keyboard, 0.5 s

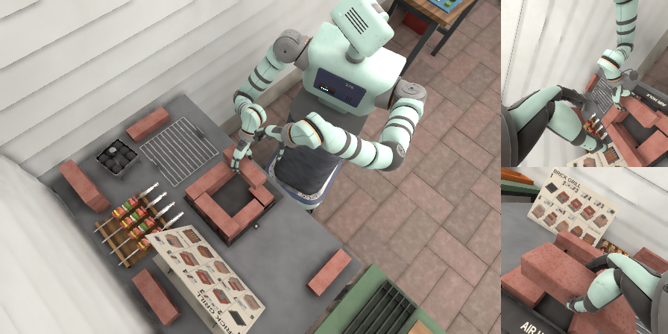R 41 1142 537, 21 95 -23, -73 -1 -69, 51, tips 13 9 105, 19 72 105, 5 72 105. L 103 864 465, -18 96 -21, 71 -2 -71, 72, tips 13 3 105, 20 -81 105, 6 -82 105. Base. Camera 1295, 5 91 42, 100 -6 0

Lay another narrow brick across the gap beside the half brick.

R> d1 f29 w2 i1 q1 x15 L> x1
